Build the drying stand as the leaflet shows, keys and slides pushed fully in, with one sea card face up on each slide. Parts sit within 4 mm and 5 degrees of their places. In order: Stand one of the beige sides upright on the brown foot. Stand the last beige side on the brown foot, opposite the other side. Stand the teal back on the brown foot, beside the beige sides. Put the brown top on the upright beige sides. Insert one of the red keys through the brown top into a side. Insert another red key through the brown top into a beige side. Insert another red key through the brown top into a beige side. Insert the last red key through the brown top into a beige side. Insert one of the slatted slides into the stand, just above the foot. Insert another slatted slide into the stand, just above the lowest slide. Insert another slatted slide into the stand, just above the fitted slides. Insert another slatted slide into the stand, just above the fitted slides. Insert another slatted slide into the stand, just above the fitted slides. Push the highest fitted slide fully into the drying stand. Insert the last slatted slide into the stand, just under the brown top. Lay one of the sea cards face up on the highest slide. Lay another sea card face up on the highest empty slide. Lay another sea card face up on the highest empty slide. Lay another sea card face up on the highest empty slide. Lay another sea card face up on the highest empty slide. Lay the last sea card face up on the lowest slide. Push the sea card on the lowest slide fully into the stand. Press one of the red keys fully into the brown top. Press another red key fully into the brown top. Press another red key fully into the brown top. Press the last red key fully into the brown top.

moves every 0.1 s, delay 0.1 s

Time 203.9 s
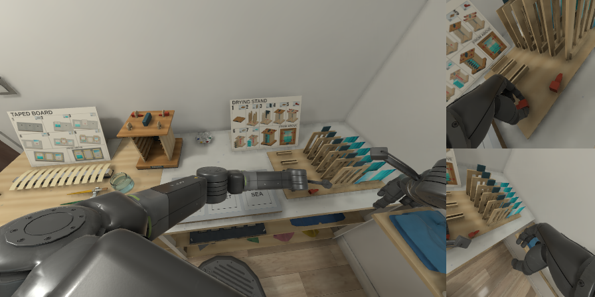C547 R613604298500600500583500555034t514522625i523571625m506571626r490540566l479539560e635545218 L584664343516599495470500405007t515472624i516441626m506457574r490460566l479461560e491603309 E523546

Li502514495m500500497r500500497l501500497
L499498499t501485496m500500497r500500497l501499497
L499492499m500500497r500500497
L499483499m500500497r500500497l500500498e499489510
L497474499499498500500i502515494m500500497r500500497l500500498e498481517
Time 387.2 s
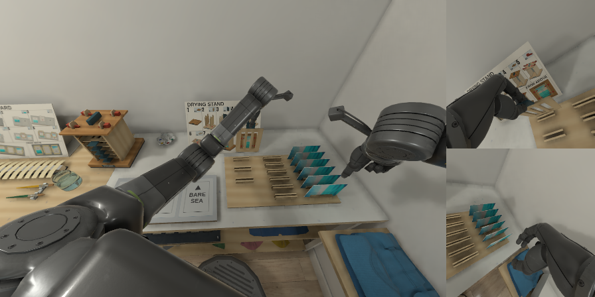C547 R590589313500600500583500555034t515522625i523571625m506571626r490540566l479539560e626532243 L531604388500600500513500401000t513463625i523450625m505447624r490458556l478458551e478594322 E523546

B473561533
B474559531
B476555529
B479548525
Lt507470487m498510495 B483540521
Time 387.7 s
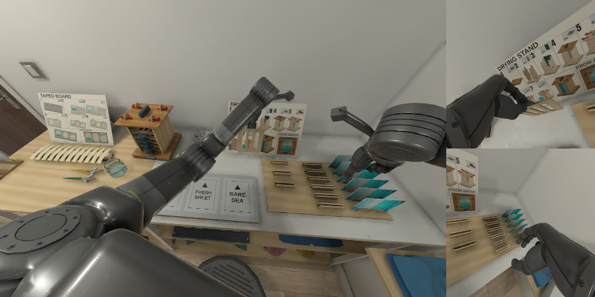C547 R592589313500600500583500555034t515522625i523571625m506571626r490540566l479539560e625532244 L533604388500600500513500401000t514463625i523450625m508447625r490458556l478458551e477594322 E523546

B487531516
B492520511
hold
hold
hold
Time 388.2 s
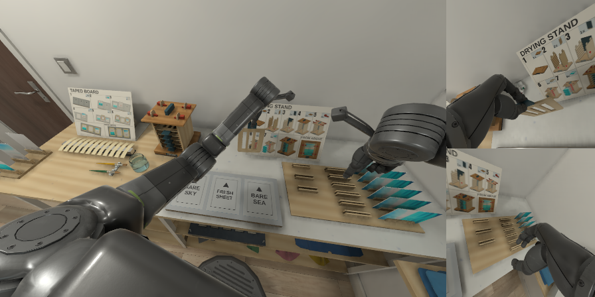C547 R592589313500600500583500555034t515522625i523571625m506571626r490540566l479539560e629532243 L534604388501600500513500401000t514463625i523450625m507446625r490458556l478458551e481593322 E523546

B500501500
hold
Lt508470486
hold
hold
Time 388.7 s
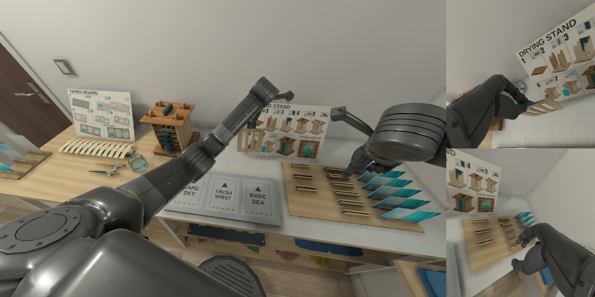C547 R591589313500600500583500555034t515522625i523571625m506571626r490540566l479539560e626532243 L532604388500600500513500401000t514463625i523450625m507446625r490458556l478458551e479594322 E523546

hold
hold
hold
L489502499501501497500
L478507499503502495500e474518499
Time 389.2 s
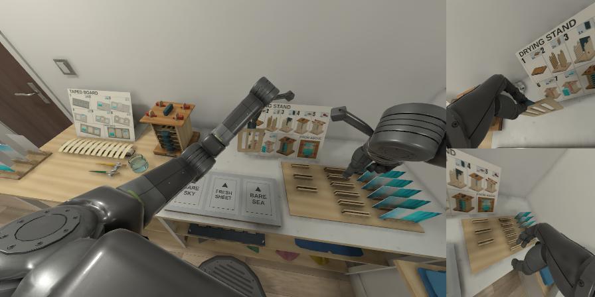C547 R591589313500600500583500555034t515522625i523571625m506571626r490540566l479539560e626532243 L532604388500600500513500401000t514462625i523450625m507446625r490458556l478458551e477595322 E523546

L465513499505504492500e457529496
L456515498507505489500
L447517498510506488500
L443515497513506488500
L443513496514505489500
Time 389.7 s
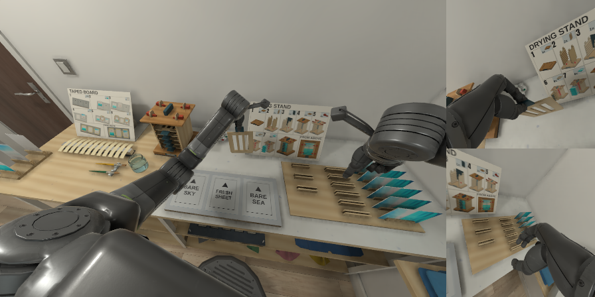C547 R591589313500600500583500555034t515522625i523571625m506571626r490540566l479539560e626532243 L516611388515598510506509401000t514462625i523450625m507446625r490458556l478458551e457609317 E523546

L445510494516504489500
L448508492517503491500t509470486i498509496m499511494
L450507489518503492500
L451505486518502493500
L453504482519501494500
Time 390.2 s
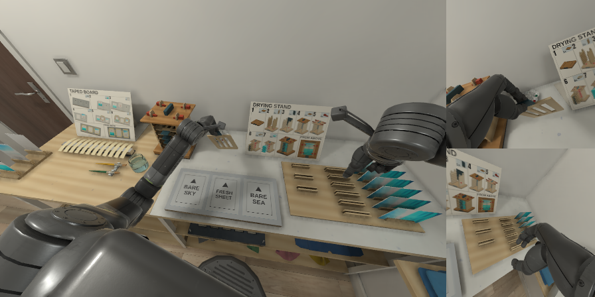C547 R591589313500600500583500555034t515522625i523571625m506571626r490540566l479539560e627532243 L489616385533587535503537407000t515462625i524450625m508447625r490458556l478458551e425622296 E523546

L456503477519500495500
L458502472520500496500i497508497m497512494
L460502466520499498500
L462502461520497499500
L464502456519496500500t508470486i496510496m499511495
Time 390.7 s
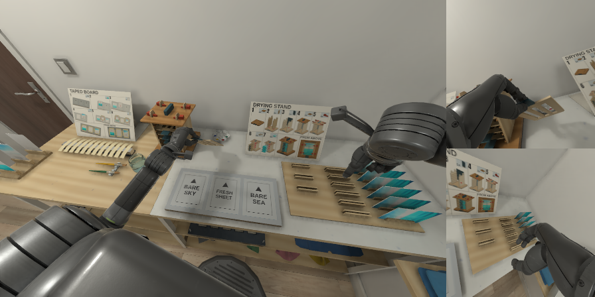C547 R592589313500600500583500555034t515522625i523571625m506571626r490540566l479539560e627532243 L467617374540568562506565425000t516462625i525449626m506447625r490458556l478458551e408625263 E523546

L465502453518495501500
L467502453517495501500
L467502453517494501500
L466500457518493501500
L464498463518492501500
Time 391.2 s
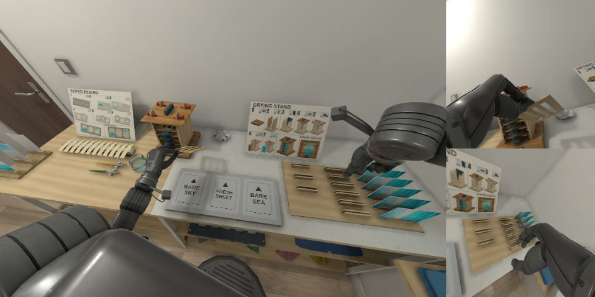C546 R592589313500600500583500555034t515522625i523571625m506571626r490540566l479539560e627532244 L446616349532543585510587452000t516462625i524448626m506447625r490458556l478458551e422623219 E523546

L461496475519492500500
L459494488519492499500
L459491502518494498500
L460490511517495497500
L467490517515496497500
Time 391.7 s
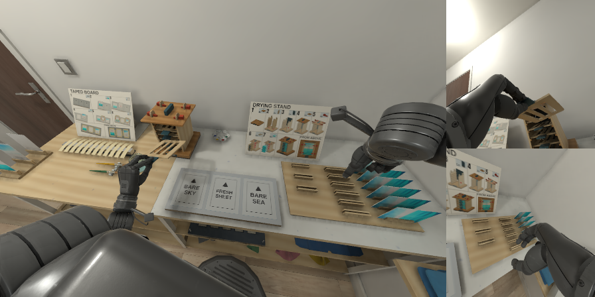C546 R592589313500600500583500555034t515522625i523571625m506571626r490540566l479539560e627532244 L428612340521516596513597481000t516462625i524448626m506447625r490458556l478458551e432624216 E523546

L476493518511496497500
L488495520506498498500
L496497520503499499500t506470486i497511495m500509495
L500498513
L501499505
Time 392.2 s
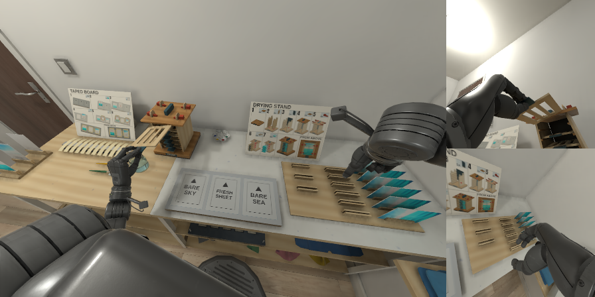C547 R592589313500600500583500555034t515522625i523571625m506571626r490540566l479539560e627532244 L417608349517498598517599499000t519462625i524448626m506448625r490458556l478458551e431631229 E523546

Lt502470486m499509495
hold
L500500501
hold
Lt501470486i498507498l501502502
hold
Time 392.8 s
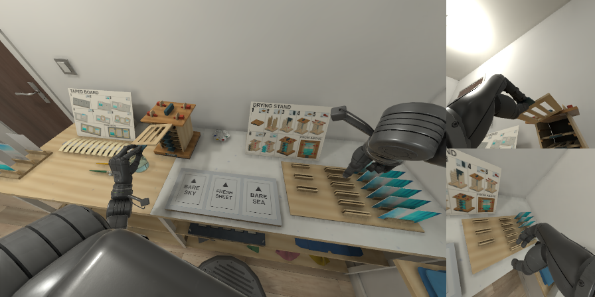C546 R592589313500600500583500555034t515522625i523571625m506571626r490540566l479539560e627532244 L417608350517498599517599499000t519462625i524448626m506448625r490458556l478458551e431631230 E523546

hold
Lt501472487i497510497l501502502
Lr500499499
hold
hold
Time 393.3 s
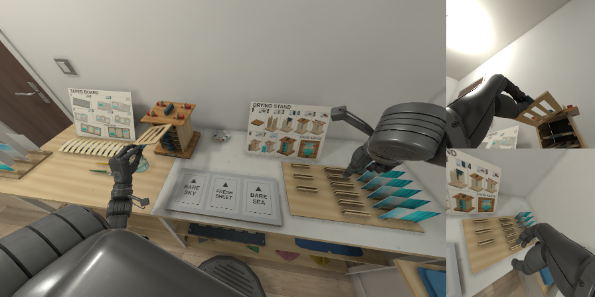C546 R592589313500600500583500555034t515522625i523571625m506571626r490540566l479539560e627532244 L417608350517498599517599499000t519460624i525445627m507447625r490457556l479461554e431631230 E523546

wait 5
L502500501
L502501501
hold
hold
hold
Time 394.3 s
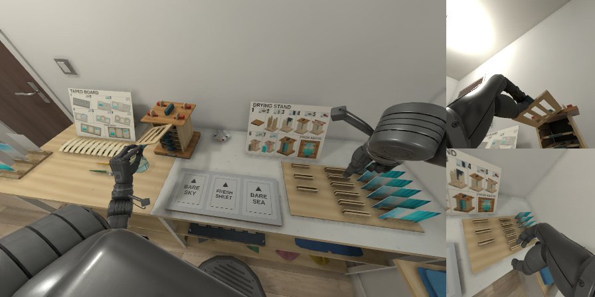C546 R592589313500600500583500555034t515522625i523571625m506571626r490540566l479539560e627532244 L417608350517498599517599499000t520460624i525445627m507447625r490457556l479462554e432631231 E523546

L500499501500500502500
L500499501500500503500
L500500502500501505500
L499500502500501507500
L499500502500502509500
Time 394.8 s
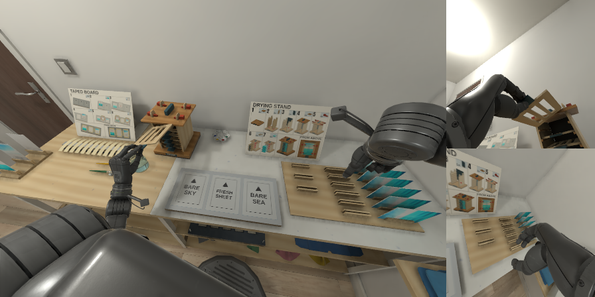C546 R592589313500600500583500555034t515522625i523571625m506571626r490540566l479539560e627532244 L417608351518499598512599499000t520460624i525445627m507447625r490457556l479462554e430631231 E523546

L499500501500502510500
L499499501501502510500
L499500501501502509500
L499499501500502509500
L499499501500501508500
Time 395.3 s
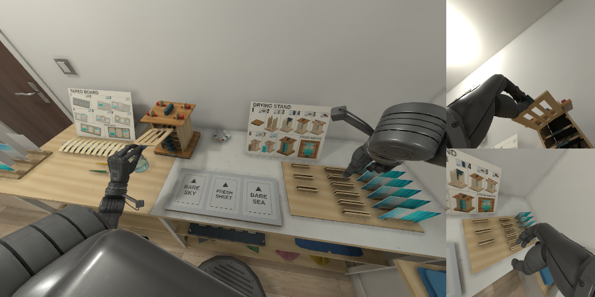C547 R592589313500600500583500555034t515522625i523571625m506571626r490540566l479539560e627532244 L416609351521502598495600499000t520460624i525445627m507447625r490457556l479462554e423629231 E523546

L499499500500501506500
L500500500500501504500
hold
L501500501500500501500
hold
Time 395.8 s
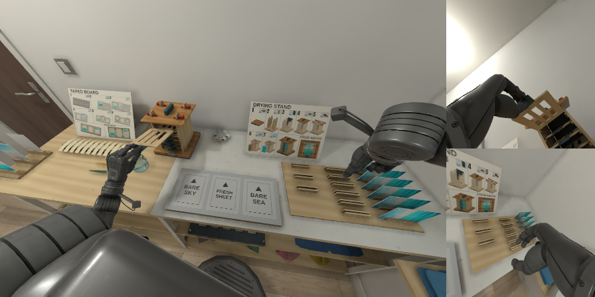C547 R592589313500600500583500555034t515522625i523571625m506571626r490540566l479539560e627532244 L416609351522504597486599499000t520460624i525445627m507447625r490457556l479462554e418627232 E523546

hold
L500499500
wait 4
L500499502503501500500
L499499505505501500500
L500499511505501500500
L502501517503501500500
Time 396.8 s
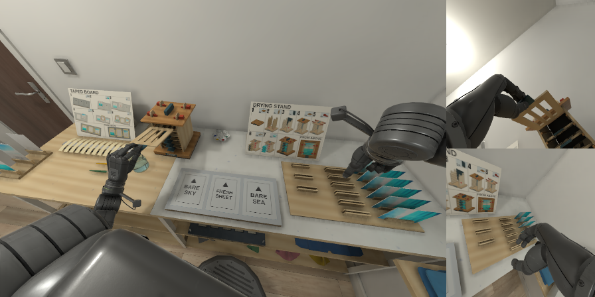C546 R592589313500600500583500555034t515522625i523571625m506571626r490540566l479539560e627532244 L416609353523499597486599504000t520460624i525445627m507447625r490457556l479462554e419628235 E523546

L505503525
L507505533
L509508540499499501500
L509510543497498501500
L509511544497498501500
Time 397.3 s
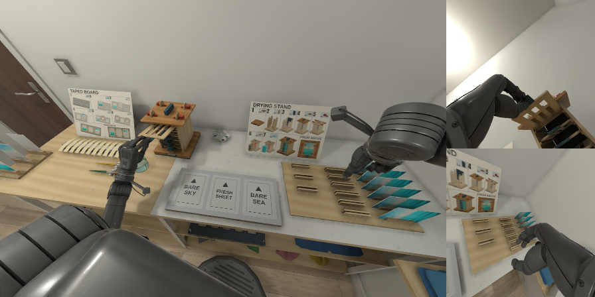C547 R592589313500600500583500555034t515522625i523571625m506571626r490540566l479539560e627532244 L419612368523499597486599505000t520460624i525445627m507447625r490457556l479462554e419630248 E523546

L509510544498499501500
L509510544498499501500
L509509542
L507508534500499500500
L505507524502499500500
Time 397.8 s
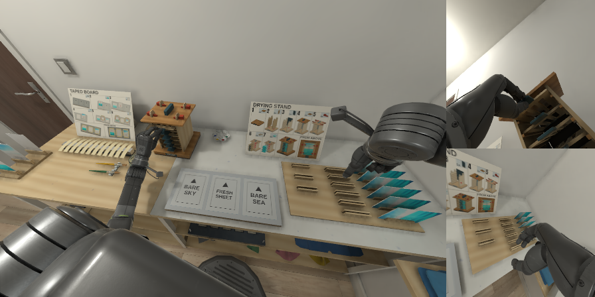C547 R592589313500600500583500555034t515522625i523571625m506571626r490540566l479539560e627532243 L423618392521501598485599502000t520460624i525445627m507447625r490457556l479462554e422630272 E523546

L503504512
hold
hold
L500499499
hold
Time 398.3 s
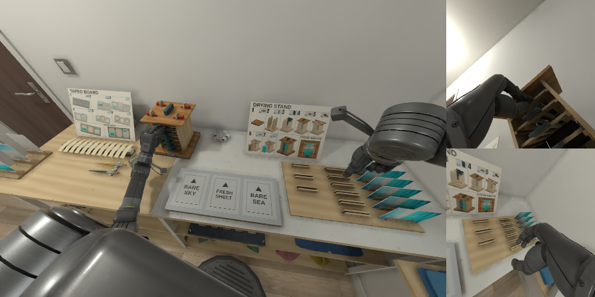C547 R592589313500600500583500555034t515522625i523571625m506571626r490540566l479539560e627532243 L423619395521500598485599504000t520460624i525445627m507447625r490457556l479462554e423630277 E523546

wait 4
L500499498
hold
hold
hold
L500498499t500486495i499506499m499505498
Lt501500500i500499500m500501500
L500498499t500501500m500499500
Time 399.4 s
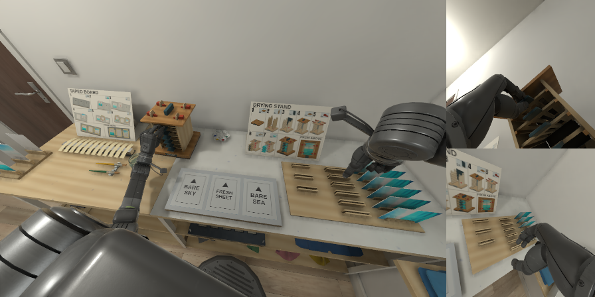C547 R592589313500600500583500555034t515522625i523571625m506571626r490540566l479539560e627532243 L423619395521500598485599503000t520460625i525445627m506447625r490457556l479462554e423630276 E523546

Lt500501500i500497501m500498500
Lt499500500i500496501m500497500
Lt499501499i500495500m500496500
Lt497506499i499493498m500494500r500502504l500500502
Lt497506500i499494499l500500503
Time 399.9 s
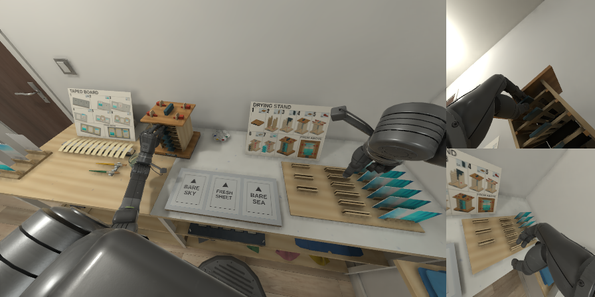C547 R592589313500600500583500555034t515522625i523571625m506571626r490540566l479539560e627532243 L423619395521500598485599503006t520463625i524442628m506443625r490457556l479462554e423630276 E523546

Lt496504500i500494499r500502507
Lt497500500i500499499r500500504
Li500502499r500500504l500500502
Li500503499r500500502
Lr500500502
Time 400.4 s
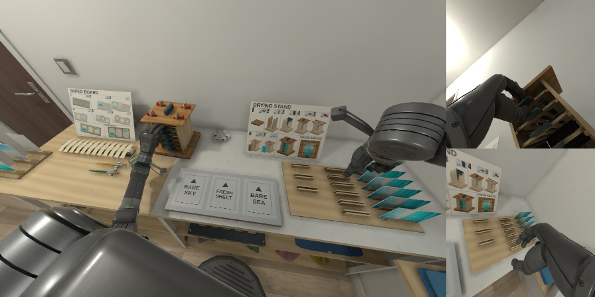C547 R592589313500600500583500555034t515522625i523571625m506571626r490540566l479539560e627532243 L423619395521500598485599503013t515467624i523438626m506440625r490459563l479462558e423630276 E523546

Lr500500502l501499501
Lm500499500
Lr500501501l500499501
Lr500501501
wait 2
L500498494
L498498487
L497499480
L496499477
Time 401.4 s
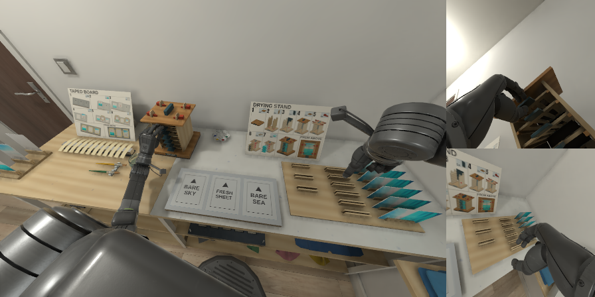C547 R592589313500600500583500555034t515522625i523571625m506571626r490540566l479539560e627532243 L423619392521500598485599503013t515467624i524439626m506439625r490460566l478461560e423630274 E523546

L496499479
L497499484
L499499491
hold
hold
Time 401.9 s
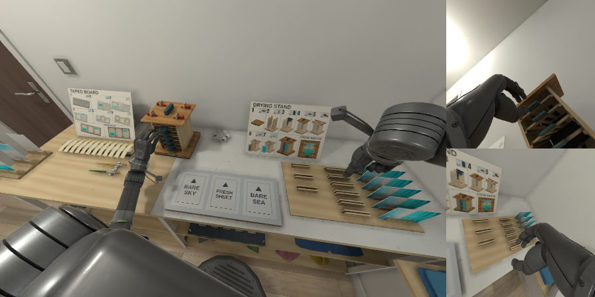C547 R592589313500600500583500555034t515522625i523571625m506571626r490540566l479539560e627532243 L421618384521500598485599503013t515467624i524439626m506439625r490460566l478461560e421631265 E523546

hold
hold
B500499501
B500494506
L501499499 B500484515
B500473527
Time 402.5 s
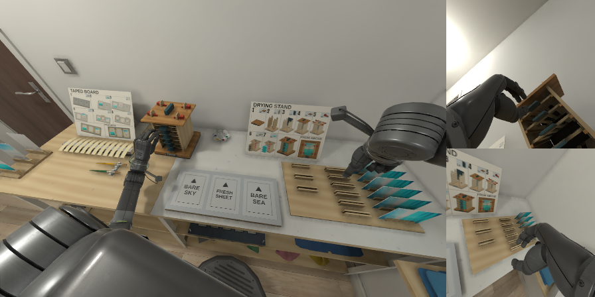C547 R592589313500600500583500555034t515522625i523571625m506571626r490540566l479539560e628532243 L421619384521500598485599503013t515467624i524439626m506439625r490460566l478461560e422631265 E523546

B500462538
B501453547
B501445553
B502439560
B503437563
